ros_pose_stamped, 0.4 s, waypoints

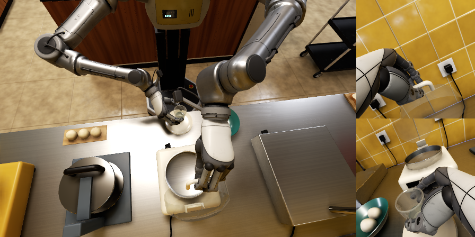R 573 -57 102, 18 81 -55, 98 -21 0, 42, tips 14 20 134, 26 77 135, 7 79 135, -11 47 60. L 881 -70 360, 48 -22 -85, -87 0 -49, 5, tips 17 -43 134, 26 -65 135, 7 -62 135, -11 -44 66. Camera 913 -144 778, -43 10 -90, 15 99 4
right_pose: {position: {x: 0.5731, y: -0.0570, z: 0.1024}, orientation: {x: -0.685, y: -0.555, z: -0.368, w: 0.297}}
right_gripper: {position: 0.0421}
right_thumb: {thumb_x: 0.0135, thumb_y: 0.0197, thumb_z: 0.1341}
right_index: {index_x: 0.0258, index_y: 0.0773, index_z: 0.1353}
right_middle: {middle_x: 0.0067, middle_y: 0.0787, middle_z: 0.1353}
right_ring: {ring_x: -0.0107, ring_y: 0.0470, ring_z: 0.0600}
left_pose: {position: {x: 0.8814, y: -0.0700, z: 0.3603}, orientation: {x: -0.660, y: 0.698, z: -0.258, w: 0.102}}
left_gripper: {position: 0.0047}
left_thumb: {thumb_x: 0.0173, thumb_y: -0.0428, thumb_z: 0.1343}
left_index: {index_x: 0.0259, index_y: -0.0652, index_z: 0.1349}
left_middle: {middle_x: 0.0071, middle_y: -0.0623, middle_z: 0.1355}
left_ring: {ring_x: -0.0108, ring_y: -0.0445, ring_z: 0.0657}

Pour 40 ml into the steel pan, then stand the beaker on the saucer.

right_pose: {position: {x: 0.5725, y: -0.0567, z: 0.0911}, orientation: {x: -0.685, y: -0.555, z: -0.368, w: 0.296}}
right_gripper: {position: 0.0271}
right_thumb: {thumb_x: 0.0155, thumb_y: 0.0417, thumb_z: 0.1291}
right_index: {index_x: 0.0246, index_y: 0.0666, index_z: 0.1331}
right_middle: {middle_x: 0.0062, middle_y: 0.0685, middle_z: 0.1325}
left_pose: {position: {x: 0.8807, y: -0.0701, z: 0.3613}, orientation: {x: -0.660, y: 0.698, z: -0.258, w: 0.103}}
left_gripper: {position: 0.0000}
left_thumb: {thumb_x: 0.0173, thumb_y: -0.0470, thumb_z: 0.1331}
left_index: {index_x: 0.0257, index_y: -0.0636, index_z: 0.1344}
left_middle: {middle_x: 0.0069, middle_y: -0.0604, middle_z: 0.1343}
left_ring: {ring_x: -0.0108, ring_y: -0.0445, ring_z: 0.0656}
